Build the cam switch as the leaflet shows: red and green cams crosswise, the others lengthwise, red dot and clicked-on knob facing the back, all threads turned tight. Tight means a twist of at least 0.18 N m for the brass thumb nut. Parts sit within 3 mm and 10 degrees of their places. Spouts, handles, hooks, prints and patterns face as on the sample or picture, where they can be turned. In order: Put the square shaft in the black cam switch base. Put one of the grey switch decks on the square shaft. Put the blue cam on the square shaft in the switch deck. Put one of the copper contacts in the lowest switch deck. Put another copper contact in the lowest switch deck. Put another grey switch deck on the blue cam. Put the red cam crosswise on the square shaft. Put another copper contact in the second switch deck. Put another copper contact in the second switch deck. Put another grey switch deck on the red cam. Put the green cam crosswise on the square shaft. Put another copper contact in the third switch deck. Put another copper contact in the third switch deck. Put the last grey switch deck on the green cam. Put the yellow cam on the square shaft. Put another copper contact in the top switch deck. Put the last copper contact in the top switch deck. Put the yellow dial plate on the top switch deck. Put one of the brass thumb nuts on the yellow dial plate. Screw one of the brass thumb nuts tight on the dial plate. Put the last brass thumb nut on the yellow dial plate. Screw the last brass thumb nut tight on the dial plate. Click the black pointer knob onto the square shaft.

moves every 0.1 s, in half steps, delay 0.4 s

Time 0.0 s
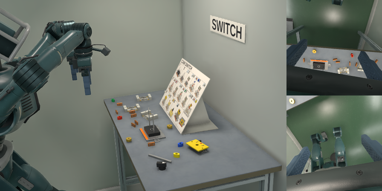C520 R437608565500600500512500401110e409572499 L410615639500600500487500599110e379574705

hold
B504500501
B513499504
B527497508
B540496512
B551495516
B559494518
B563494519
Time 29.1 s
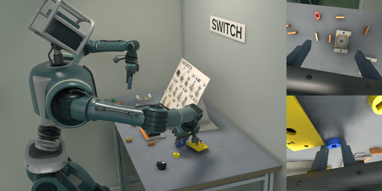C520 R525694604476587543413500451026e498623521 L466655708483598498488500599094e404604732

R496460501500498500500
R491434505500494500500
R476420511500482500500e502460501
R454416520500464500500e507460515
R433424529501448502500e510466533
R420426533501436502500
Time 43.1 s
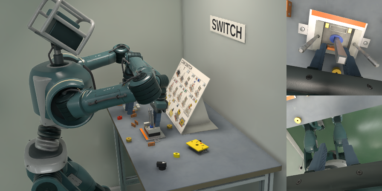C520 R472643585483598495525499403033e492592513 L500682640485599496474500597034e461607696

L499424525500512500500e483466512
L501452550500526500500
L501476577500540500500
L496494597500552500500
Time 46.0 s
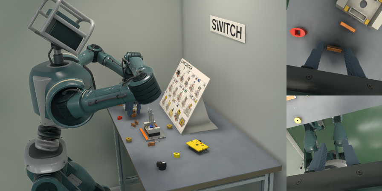C520 R472643585483599495525499403033e492592513 L471691693492599515588500547046e421612729

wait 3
L500498500500500500460
L500498500500500500460
L500500500500500500460
hold
L500498500
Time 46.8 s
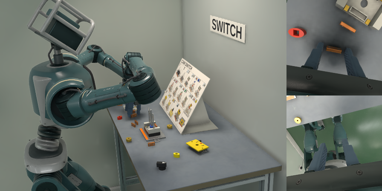C520 R472643585483598495525499403033e492592513 L471692693492599515588500547046e421613729

L500488500e498486501
L502470499e494484502
L507442496500506500500e496478499
L511422488500514500500e498472499
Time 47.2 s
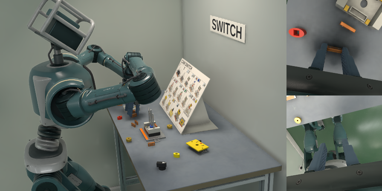C520 R472643584483598495525499403033e492592513 L471692693492599515588500547031e421612729

L524418476500530500500
L536428462500546500500
L550436451500560500500
L558438443500568500500
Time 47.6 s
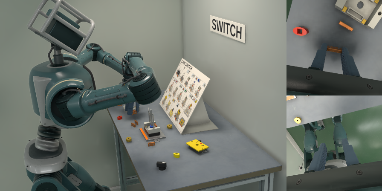C520 R472643585483598495525499403033e492592513 L471686693492599515589500546031e420610729

L559438440500570500500
L557440439500572500500e552462463
L549446435500572500500
L537454430499570498500
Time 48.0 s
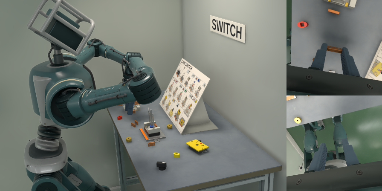C520 R472643585483598495525499403033e492592513 L477672687496599517597500523031e425603726

L524466420499572498500
L511476413499572498500
L498488404500572500500
L490496405498570501500e538490461
